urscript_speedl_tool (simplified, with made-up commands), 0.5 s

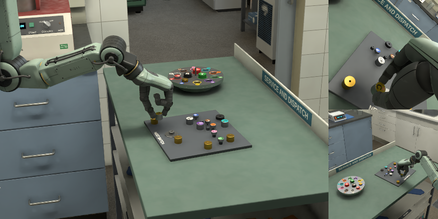R -38 689 1583, 5 100 1, 96 -5 29, 7, tips 19 38 149, 21 75 150, 8 53 81, -13 49 72. Base. Camera 1640, -1 39 92, 100 3 0

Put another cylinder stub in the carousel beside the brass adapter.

speedl(in_tool([0.168, 0.146, -0.034, -0.01, 0.01, -0.06]), a=5)
rq_move(255)
set_thumb([0.000, 0.000, 0.000])
set_index([0.000, 0.000, 0.000])
set_middle([0.000, 0.002, -0.007])
set_ring([0.000, 0.002, -0.007])
set_base([0.000, 0.000, 0.000])
